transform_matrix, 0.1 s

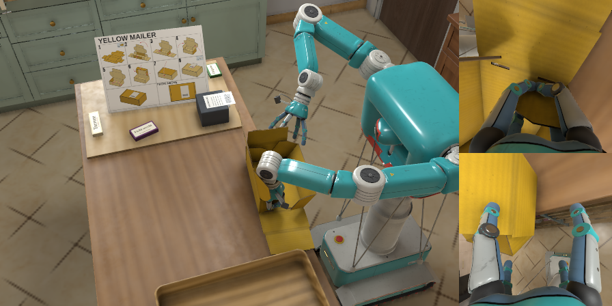R 451 -150 69, 53 42 -73, -64 -38 -67, 126, tips 0 -75 123, 73 0 123, 0 73 123, -73 0 123. L 596 104 23, -11 -3 -99, 58 81 -9, 0, tips 0 6 122, 7 0 123, 0 -8 122, -8 0 122. Base. Camera 986 1001 1329, -18 -66 -73, -96 28 -2
right matrix: 0.560 -0.635 0.531 0.451 -0.825 -0.375 0.422 -0.150 -0.069 -0.675 -0.735 0.069; gripper: 0.126; thumb: 0.000 -0.075 0.123; index: 0.073 0.000 0.123; middle: 0.000 0.073 0.123; ring: -0.073 0.000 0.123
left matrix: -0.809 0.578 -0.108 0.596 0.584 0.811 -0.030 0.104 0.070 -0.087 -0.994 0.023; gripper: 0.000; thumb: 0.000 0.006 0.122; index: 0.007 0.000 0.123; middle: 0.000 -0.008 0.122; ring: -0.008 0.000 0.122
base: 0.000 0.000 0.000

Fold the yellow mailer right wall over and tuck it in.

right matrix: 0.562 -0.636 0.528 0.454 -0.824 -0.379 0.421 -0.139 -0.068 -0.672 -0.737 0.064; thumb: 0.000 -0.072 0.123; index: 0.073 0.000 0.124
left matrix: -0.803 0.579 -0.142 0.594 0.588 0.809 -0.029 0.105 0.099 -0.107 -0.989 0.009; thumb: 0.000 -0.022 0.099; index: -0.031 -0.001 0.083; middle: 0.000 0.027 0.086; ring: 0.030 0.000 0.085
